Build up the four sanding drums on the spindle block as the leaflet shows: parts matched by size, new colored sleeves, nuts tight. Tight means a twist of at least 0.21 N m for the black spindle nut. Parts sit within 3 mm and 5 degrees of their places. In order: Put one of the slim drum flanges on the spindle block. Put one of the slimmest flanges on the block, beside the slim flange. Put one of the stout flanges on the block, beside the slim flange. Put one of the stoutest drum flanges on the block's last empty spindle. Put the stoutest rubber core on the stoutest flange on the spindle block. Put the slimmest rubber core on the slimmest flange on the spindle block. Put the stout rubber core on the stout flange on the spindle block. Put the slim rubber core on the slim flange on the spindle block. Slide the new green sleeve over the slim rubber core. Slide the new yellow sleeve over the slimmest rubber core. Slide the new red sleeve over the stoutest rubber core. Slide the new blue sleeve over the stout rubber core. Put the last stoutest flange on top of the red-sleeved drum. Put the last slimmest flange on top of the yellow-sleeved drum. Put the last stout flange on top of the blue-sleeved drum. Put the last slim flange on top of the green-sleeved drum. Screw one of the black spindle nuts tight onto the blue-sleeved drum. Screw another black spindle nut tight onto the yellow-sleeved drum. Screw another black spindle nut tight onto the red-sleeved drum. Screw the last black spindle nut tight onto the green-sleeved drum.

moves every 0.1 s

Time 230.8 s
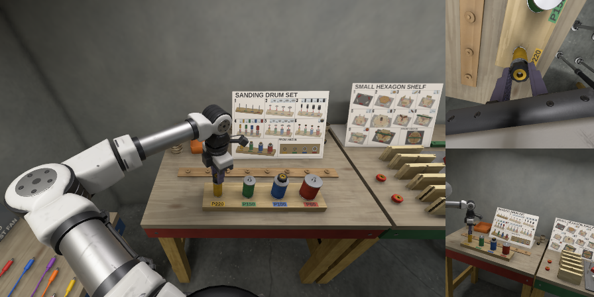C541 R500631356500600501541501409029e430572298 E500541

R499499500499557500500
R499499500499557500500
R499499500499556500500
R499499500499556500500
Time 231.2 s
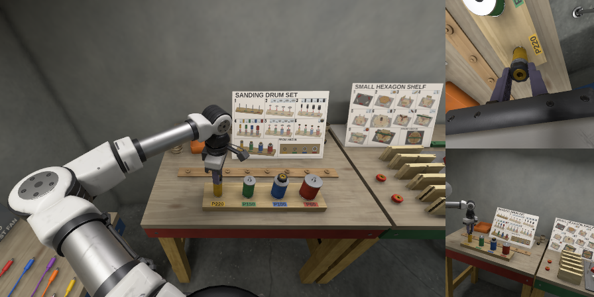C541 R500631356500600501474501403029e430574298 E500541

R499499501499557500500
R499499501499557500500
R499499501499557500500
R499499501499557500500
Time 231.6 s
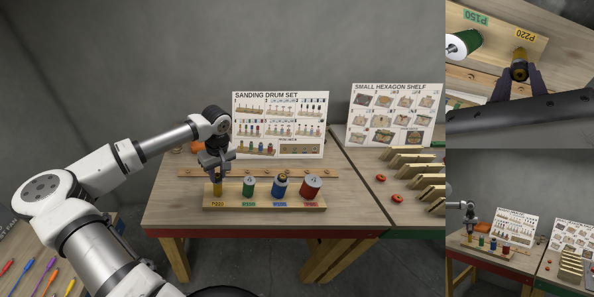C541 R500631356500600501413500450029e430576298 E500541

R499499501499557500500
R499499501499557500500
R499499501500556500500
R499498501500553500500
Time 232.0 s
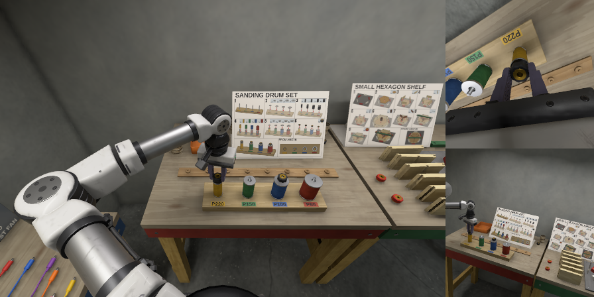C541 R500631356500600500406500535029e430578298 E500541

R499498501500535500500
R499498501500515500500
hold
hold
R499498501500499500513
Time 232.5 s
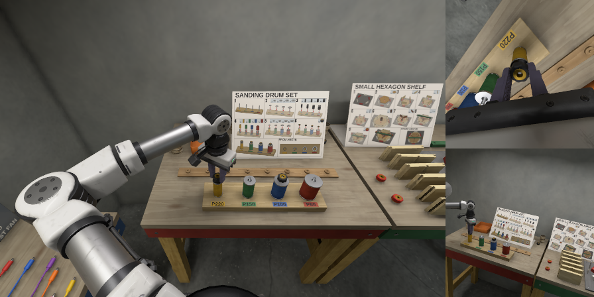C541 R500631356500600500416500555029e430578298 E500541

hold
hold
hold
R500501500500496500500
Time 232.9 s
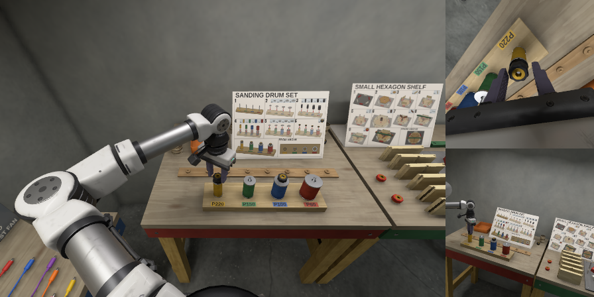C541 R500631356500600500416500554042e430578298 E500541

R500501500500478500500
R500500500500458500500e500500500
R500500499500446500500
R500500500500444500500
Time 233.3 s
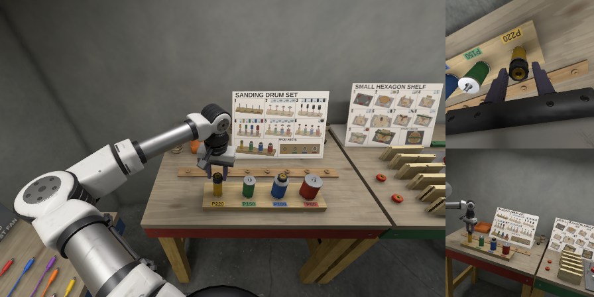C541 R500631356500600500401500510042e430577298 E500541

R500500500500443500500
R500500500500443500500
R501500500500443500500e500498500
R500500500500443500500
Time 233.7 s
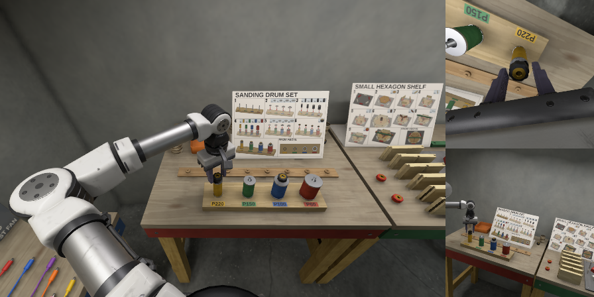C541 R500631356500600500423500437042e430575298 E500541

R500500500500443500500
R500500500500443500500
R500499500500444500500
R500500500500444500500e500498500
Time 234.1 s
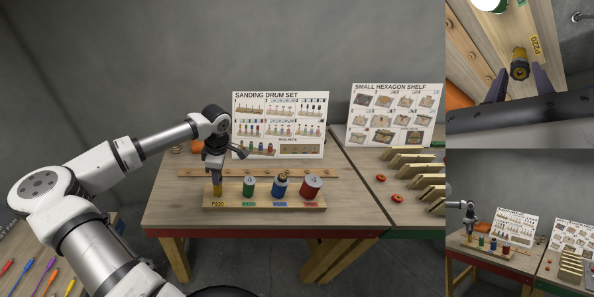C541 R500631356500600500490500401042e430573298 E500541

R500500500500443500500
R501500500500443500500
R500500500500443501500
R500500500500443500500
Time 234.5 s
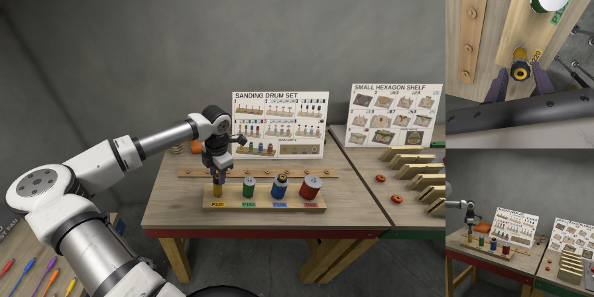C541 R500632356500600500563500422042e430572298 E500541

R500500500500443500500
R500500500500443500500
R500500500500444501500
R500500500500444501500e500496499
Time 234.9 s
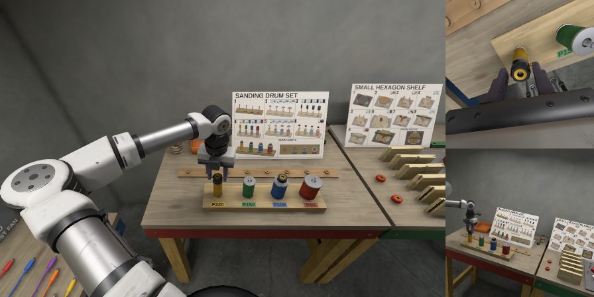C541 R500632356500600500599500490042e431569297 E500541

R500499500500443500500
R500500500500443500500
R500500500500443500500
R500500500500443501500
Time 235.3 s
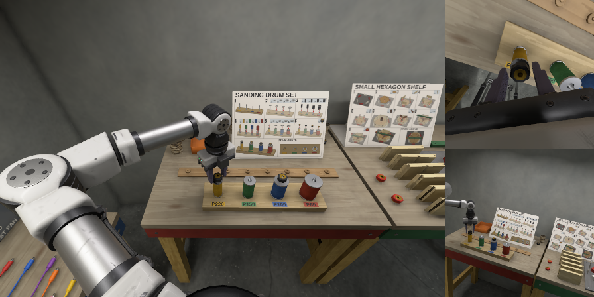C541 R500631356500600500583500555042e431566297 E500541

R500500500500443501500
R500500500500443500500e501493499
R500500500500444500500
R500500500500447500500
